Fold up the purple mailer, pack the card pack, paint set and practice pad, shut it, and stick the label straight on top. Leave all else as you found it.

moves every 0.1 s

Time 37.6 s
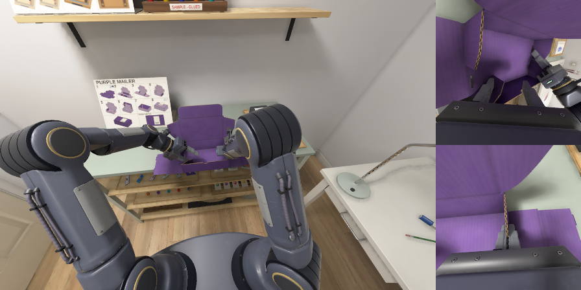C547 R510652377492580560599500513002e522543294 L467639358567573511572432510060e421549290

L454491507509492505500
L452494494507494505500
L452497487505495504500
L465499488504496503500
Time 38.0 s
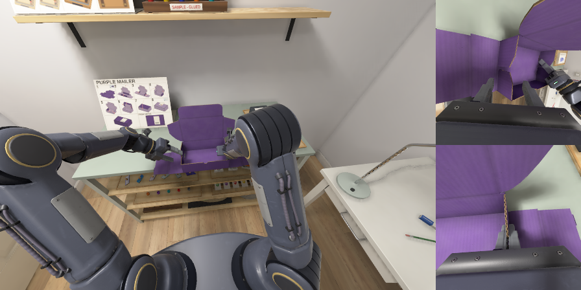C547 R510652377492580560599500513002e522543294 L448638355561575523576435510060e415545281

L483499493
hold
hold
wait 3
L502500500
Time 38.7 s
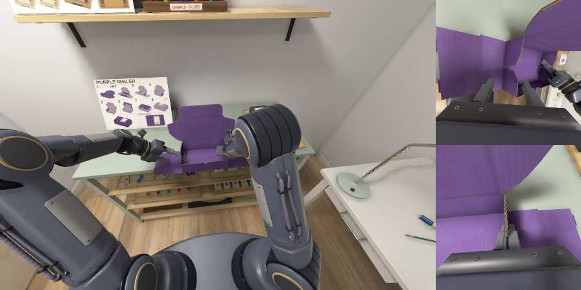C547 R510652377492580560599500512002e522543294 L446637354561576524576436510060e414544279

hold
hold
hold
L481502490
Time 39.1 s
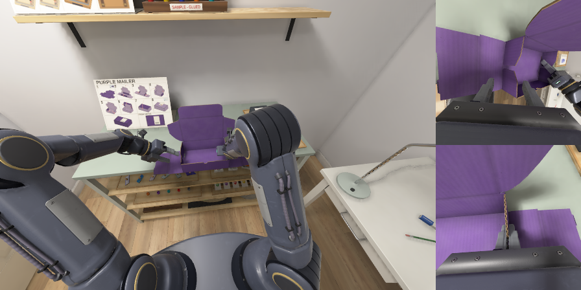C547 R510652377492580560599500512002e522543294 L446638355561576524576436510060e414544279

L462506481501500501500
L452508477501499502500
L453508477501499502500e491500490
L454509477501500502500
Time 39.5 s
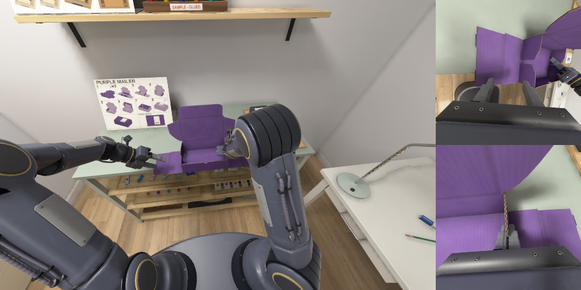C547 R510652377492580560599500512002e522543294 L429641347559576526577437510060e410544274

L457512479
L461522482500500501500
L468532487
L477541492500500501500
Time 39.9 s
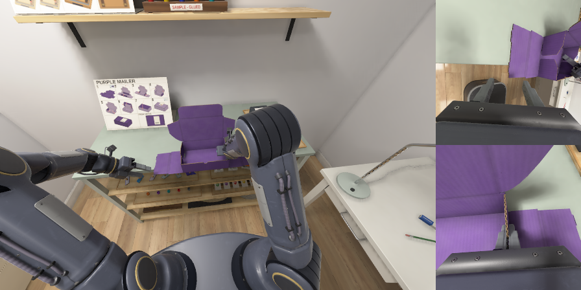C547 R510652377492580560599500513002e522543294 L413649340558577526578438510060e404548275

L487544497
L506536505
L521520511
L521491509
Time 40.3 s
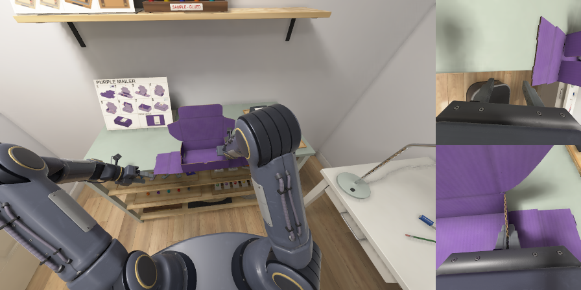C547 R511652377492580560599500512002e522543294 L413664341558577526578438509060e400556282

L513466505
L514453503
L521453505501499500500
L528457509502498500500
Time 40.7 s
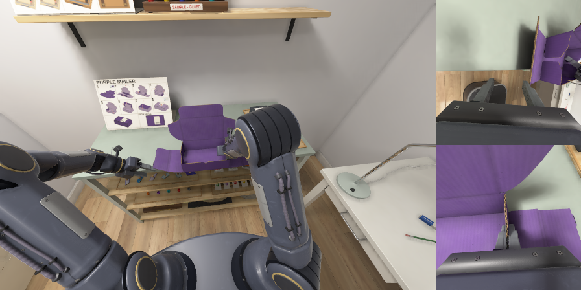C547 R511652377493580560599500512002e522543294 L419649343558577527578438510060e406548276

L533461512504497500500
L538467516506496499500
L541473518507495498500
L542482520507494498500
